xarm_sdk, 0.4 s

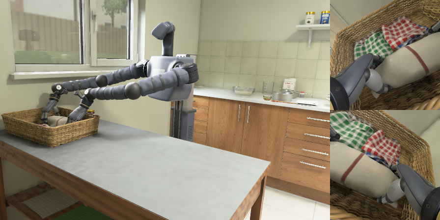R 651 -383 33, -20 11 -97, 93 35 -16, 77, tips 10 1 125, 20 95 124, 4 91 125, -12 87 121, -27 88 109. L 581 -198 33, -5 -30 -95, -92 -35 16, 61, tips 10 -8 124, 21 -87 125, 4 -81 125, -12 -77 122, -27 -80 109. Base. Camera 1057 1263 463, -61 -77 -21, -79 62 4
right.set_servo_cartesian([650.9, -383.0, 32.6, -170.9, -9.7, 108.9])
right.set_gripper_position(684)
right.move_thumb(10.3, 0.7, 124.5)
right.move_index(20.0, 95.4, 124.3)
right.move_middle(3.9, 90.6, 124.7)
right.move_ring(-12.0, 86.8, 121.4)
right.move_little(-27.4, 88.2, 109.2)
left.set_servo_cartesian([581.4, -197.5, 32.6, 170.4, -14.8, -66.8])
left.set_gripper_position(537)
left.move_thumb(10.5, -8.3, 124.1)
left.move_index(20.5, -86.6, 124.9)
left.move_middle(4.3, -81.3, 124.9)
left.move_ring(-12.3, -77.4, 121.6)
left.move_little(-27.3, -79.6, 109.1)
base.move(0.0, 0.0, 0.0)

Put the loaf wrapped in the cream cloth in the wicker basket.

right.set_servo_cartesian([646.7, -382.2, 30.2, -169.5, -10.1, 109.2])
right.set_gripper_position(554)
right.move_thumb(15.2, 13.9, 125.9)
right.move_index(20.8, 82.6, 125.3)
right.move_middle(4.5, 89.3, 124.8)
right.move_ring(-12.1, 87.4, 121.3)
right.move_little(-27.5, 88.3, 109.1)
left.set_servo_cartesian([578.4, -200.8, 33.5, 169.8, -15.0, -66.6])
left.set_gripper_position(383)
left.move_thumb(15.4, -20.9, 124.1)
left.move_index(20.9, -79.5, 124.8)
left.move_middle(4.3, -79.3, 124.9)
left.move_ring(-12.6, -78.2, 121.7)
left.move_little(-27.3, -80.2, 109.1)
